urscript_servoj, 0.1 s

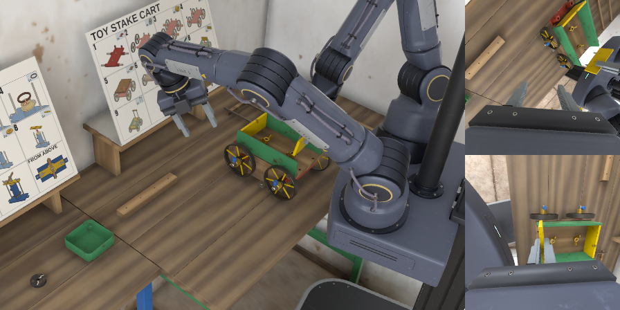R joints -43 29 11 124 -37 42 -1, 286 27 1004, 16 4 -99, 98 -12 16, 6. L joints 10 44 20 67 -17 94 -46, 503 194 1061, -37 -21 -91, -78 -45 42, 62. Torso joints 575. Base. Camera -66 1248 1967, 32 -70 -64, -89 -45 6
servoj([-0.7531, 0.5148, 0.1841, 2.1669, -0.6436, 0.7273, -0.0160]) # right
rq_move(242) # right
servoj([0.1678, 0.7679, 0.3467, 1.1688, -0.2995, 1.6342, -0.8066]) # left
rq_move(112) # left
set_torso([0.575])
set_base([0.000, 0.000, 0.0000])

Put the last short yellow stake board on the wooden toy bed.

servoj([-0.6832, 0.5738, 0.1892, 2.1936, -0.5686, 0.7062, -0.0365]) # right
rq_move(255) # right
set_base([0.000, 0.000, -0.0003])
